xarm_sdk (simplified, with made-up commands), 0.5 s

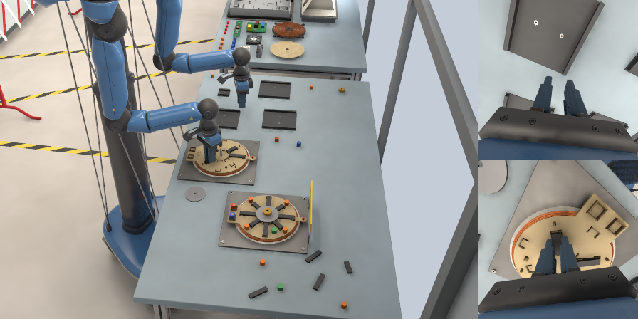R 338 -84 903, 0 0 -100, -89 46 0, 14. L 310 282 916, 0 0 -100, -52 86 0, 25. Base. Camera 1037 -1415 2174, -30 70 -65, 92 40 0
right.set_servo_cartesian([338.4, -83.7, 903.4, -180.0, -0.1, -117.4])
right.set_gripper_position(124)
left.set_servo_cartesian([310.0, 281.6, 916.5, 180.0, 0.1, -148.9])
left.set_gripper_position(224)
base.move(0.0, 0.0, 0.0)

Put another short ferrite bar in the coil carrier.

right.set_servo_cartesian([338.4, -83.6, 901.9, -180.0, -0.1, -117.4])
right.set_gripper_position(224)
base.move(0.1, 0.0, 0.0)
